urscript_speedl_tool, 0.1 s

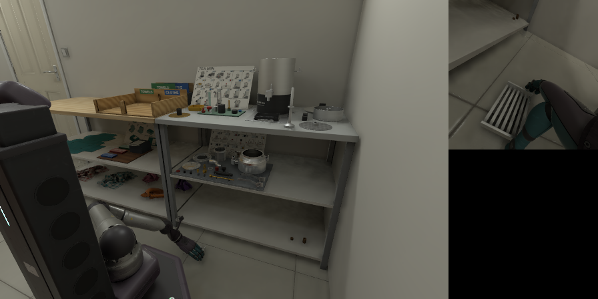R -204 1017 925, 10 97 20, 92 -2 -39, 96, tips 16 -22 118, 21 115 119, 4 116 120, -13 117 116, -28 111 98. Base. Camera 1044, -1 37 93, 100 2 0

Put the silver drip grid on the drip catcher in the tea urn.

speedl(in_tool([0.000, 0.000, 0.000, 0.00, 0.00, 0.00]), a=5)
rq_move(0)
set_thumb([0.000, 0.000, 0.000])
set_index([0.000, 0.000, 0.000])
set_middle([0.000, 0.000, 0.000])
set_ring([0.000, 0.000, 0.000])
set_little([0.000, 0.000, 0.000])
set_base([0.000, 0.000, 0.00])
